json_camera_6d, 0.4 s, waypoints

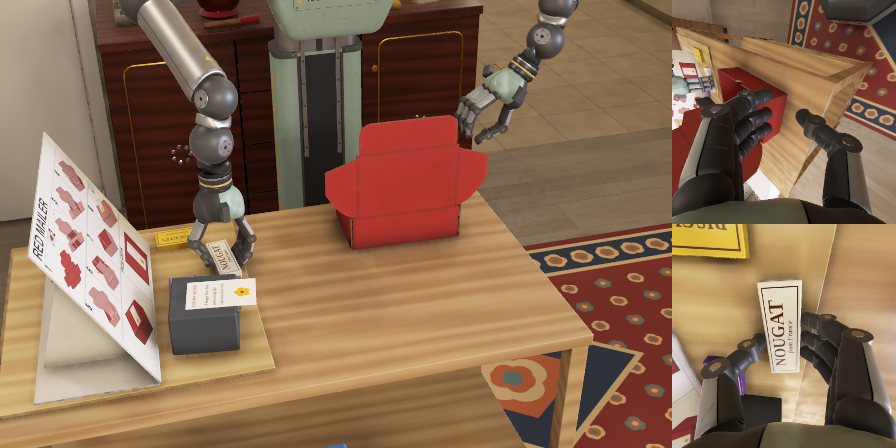R -211 58 1687, 3 86 50, 93 -21 31, 38, tips 0 -29 145, 23 27 147, 0 26 147, -23 26 147. L 289 -194 1883, -59 77 22, 74 41 54, 27, tips 0 23 145, 23 -21 147, 0 -21 146, -23 -21 146. Base. Camera 934, -2 -86 -51
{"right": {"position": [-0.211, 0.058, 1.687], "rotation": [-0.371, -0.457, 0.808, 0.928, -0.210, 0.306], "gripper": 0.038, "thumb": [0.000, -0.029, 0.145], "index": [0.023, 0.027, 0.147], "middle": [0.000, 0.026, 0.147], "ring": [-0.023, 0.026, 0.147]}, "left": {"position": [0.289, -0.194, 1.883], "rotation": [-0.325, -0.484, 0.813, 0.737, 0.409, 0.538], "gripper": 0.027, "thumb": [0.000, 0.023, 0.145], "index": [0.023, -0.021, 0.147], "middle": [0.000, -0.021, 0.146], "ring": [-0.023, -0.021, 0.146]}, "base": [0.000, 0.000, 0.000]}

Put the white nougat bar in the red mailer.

{"right": {"position": [-0.211, 0.055, 1.685], "rotation": [-0.371, -0.457, 0.808, 0.928, -0.210, 0.307], "gripper": 0.020, "thumb": [0.000, -0.018, 0.143], "index": [0.023, 0.021, 0.146], "middle": [0.000, 0.020, 0.145], "ring": [-0.023, 0.019, 0.145]}, "left": {"position": [0.289, -0.194, 1.883], "rotation": [-0.325, -0.484, 0.813, 0.737, 0.410, 0.538], "gripper": 0.027, "thumb": [0.000, 0.023, 0.145], "index": [0.023, -0.021, 0.147], "middle": [0.000, -0.021, 0.147], "ring": [-0.023, -0.022, 0.147]}, "base": [0.000, 0.000, 0.000]}
